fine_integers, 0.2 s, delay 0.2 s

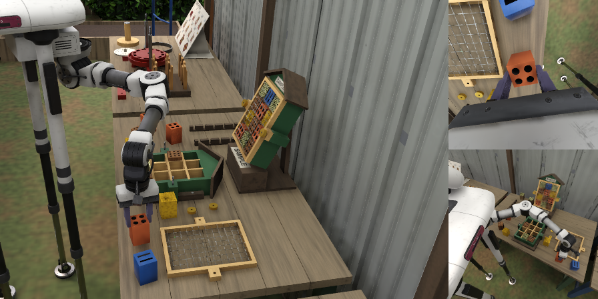R 206 -619 865, 0 0 -100, -99 16 0, 50. Base. Camera -198 -1605 1730, 49 71 -51, 84 -54 6
20570,-61902,86458,-20297,23968,11,5032,0,0,0

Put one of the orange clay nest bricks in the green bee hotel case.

24352,-54211,91153,-25089,18907,25,4107,4,1,0
